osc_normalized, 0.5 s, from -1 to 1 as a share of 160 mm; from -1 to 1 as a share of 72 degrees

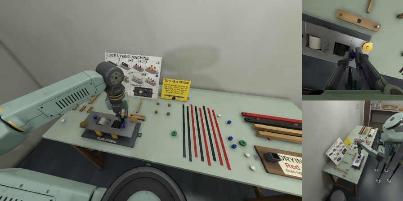R 569 78 122, 0 0 -100, -6 -100 0, 15. Base. Camera 237 -12 551, 71 -11 -70, -15 -99 0

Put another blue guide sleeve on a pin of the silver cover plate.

[0.001, 0.000, -0.079, 0.000, 0.000, 0.000, 1.00, 0.000, 0.000, 0.000]
